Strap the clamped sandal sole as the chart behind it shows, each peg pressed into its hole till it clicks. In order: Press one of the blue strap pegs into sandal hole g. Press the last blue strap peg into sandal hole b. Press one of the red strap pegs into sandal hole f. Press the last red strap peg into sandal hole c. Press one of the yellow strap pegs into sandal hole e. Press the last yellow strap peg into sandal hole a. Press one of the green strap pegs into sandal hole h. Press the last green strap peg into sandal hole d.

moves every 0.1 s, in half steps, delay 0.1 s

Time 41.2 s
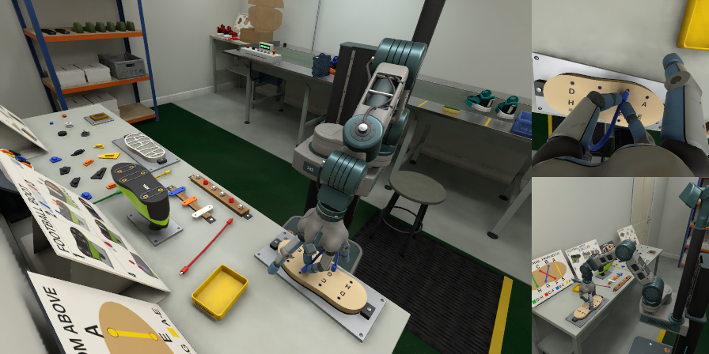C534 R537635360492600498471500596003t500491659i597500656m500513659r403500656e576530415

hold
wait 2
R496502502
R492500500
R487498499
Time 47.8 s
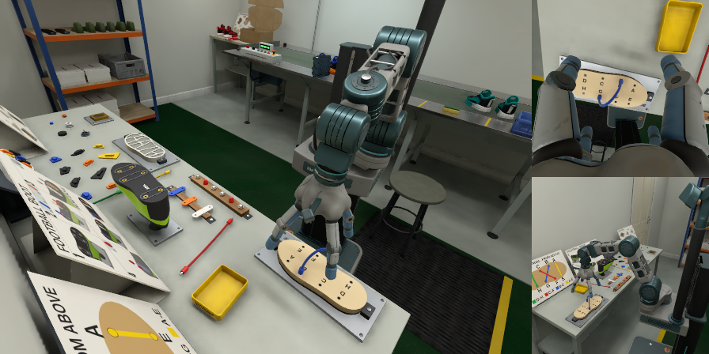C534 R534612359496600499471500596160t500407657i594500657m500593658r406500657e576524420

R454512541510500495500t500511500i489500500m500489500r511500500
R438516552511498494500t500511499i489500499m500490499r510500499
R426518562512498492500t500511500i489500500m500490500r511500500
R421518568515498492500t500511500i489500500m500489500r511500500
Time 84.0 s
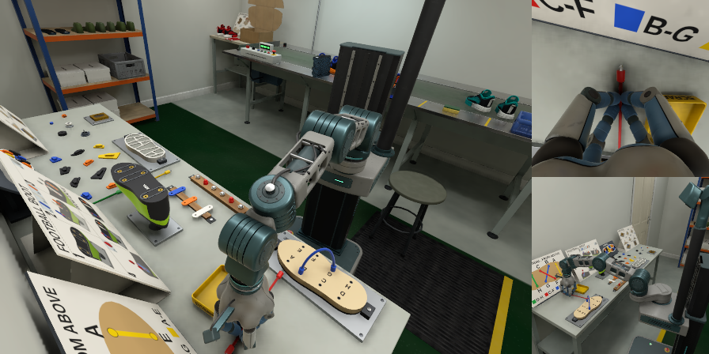C534 R499647326500600500474500597009t500487657i514500657m500515658r484500658e539563387

Rt500496500
Rt500499500
R503500506
R503498506
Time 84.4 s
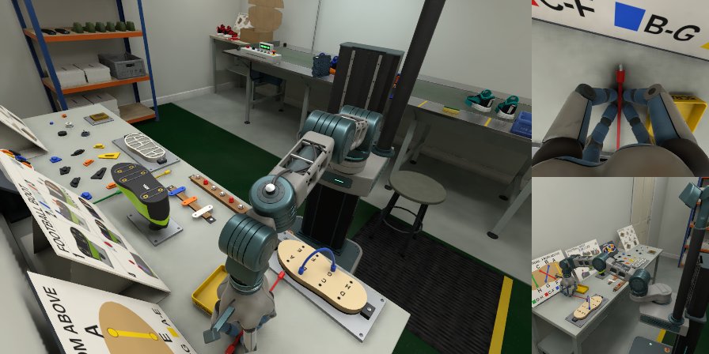C534 R499647326500600500474500597022t500479658i520500658m500521658r480500658e539562387

R505488510
R509474517
R517464526501500499500e500500500
R521462536506500497500e504494504
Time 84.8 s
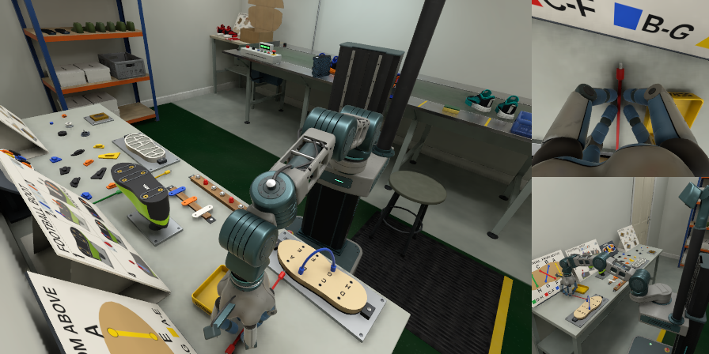C534 R499646327500600500474500597022t500479658i521500658m500521658r480500658e540560388

R527470550510500495500
R535480562512500492500
R540490569514500494500
R540494569515500492500
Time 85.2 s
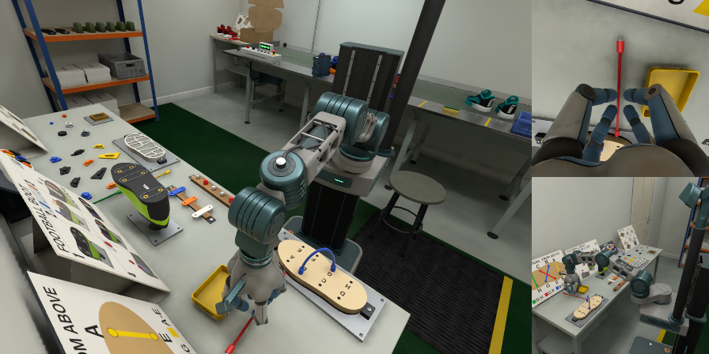C534 R504638335503600505474496597022t500479658i521500658m500521658r480500658e545553393

R538496568515500492500
R535498565515500492500
R530498553511500494500
R521498536508500497500
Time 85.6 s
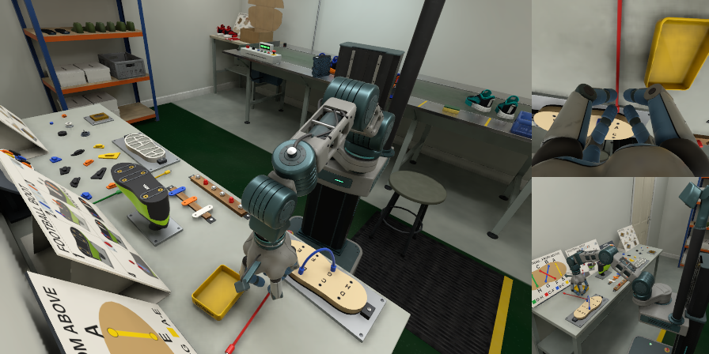C534 R513637351509598516474487596022t500479658i521500658m500521658r480500658e550546397

R511500521
hold
R503502503501500499500
hold
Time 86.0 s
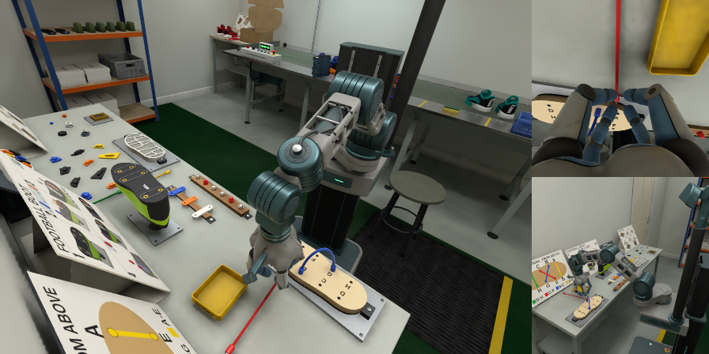C534 R516637355510598519473484595022t500479658i521500658m500521658r480500658e552545399

hold
hold
hold
hold
R507512501500502500500
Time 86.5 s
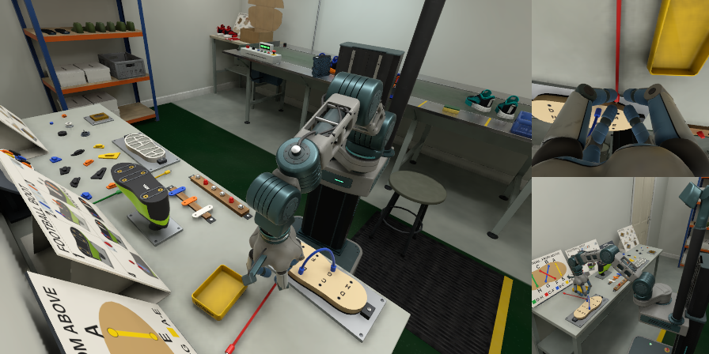C534 R516637355511597520473484595022t500479658i521500658m500521658r480500658e551545398

R511524500500506500500
R511536500499506501500
R508538500499504501500e486540479
R506532500e486542479
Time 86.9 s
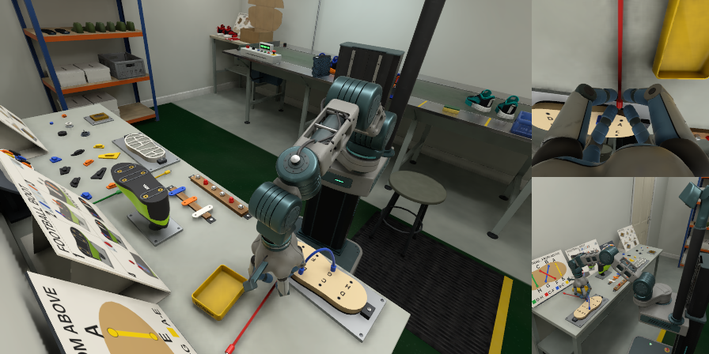C534 R517641354512597519476484596022t500479658i521500658m500521658r480500658e551547397

R503524503e485536481
R502514504e484524482
hold
hold
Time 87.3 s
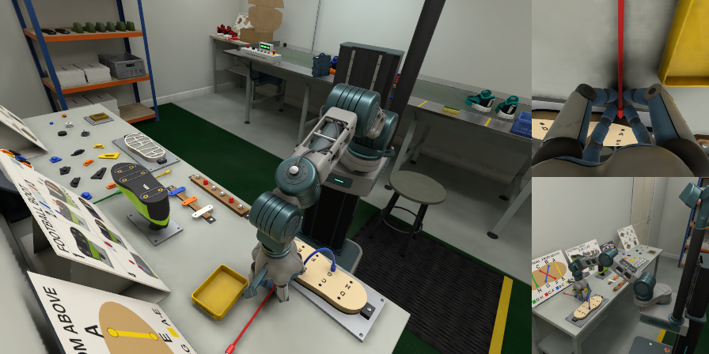C534 R518646354512597519477484596022t500479658i521500658m500521658r480500658e551550396

Rt500505500i495500500m500499500
R503500503r501500500
Rt500506500i495500500
Rt500502499i497500499m500495499r504500499
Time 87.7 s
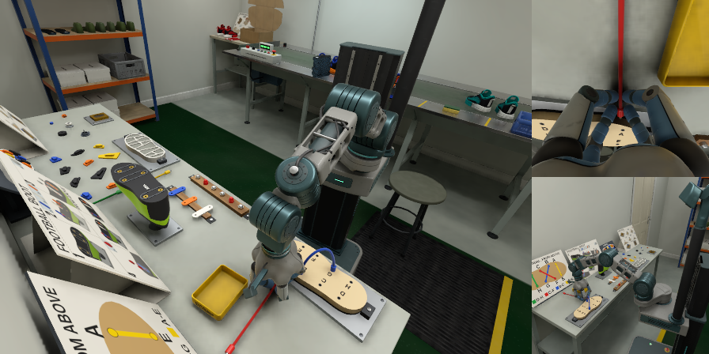C534 R518646354511597519477484596018t500483658i517500658m500521658r479500658e551550397

Rt500506497i492500496m500490496r510500496
Rt500508496i488500494m500486494r513500494
hold
Rt500506497i491500496m500492497r507500497
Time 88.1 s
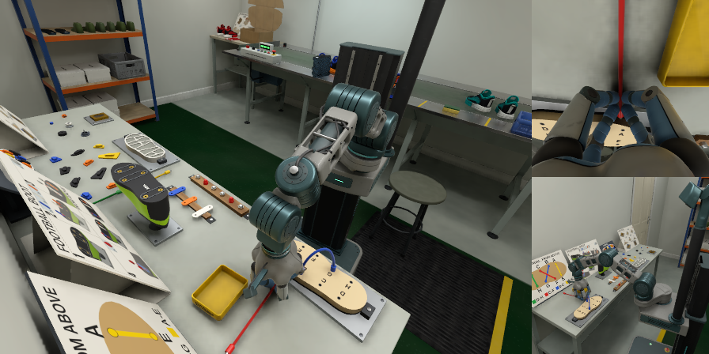C534 R518646354511598519477484596011t500485657i515500657m500516656r485500656e551550397

Rt500503499i495500498m500497499r503500499
Rt500504498i494500497m500495498r504500498
Ri492500496m500494497r506500497
Rt500505497
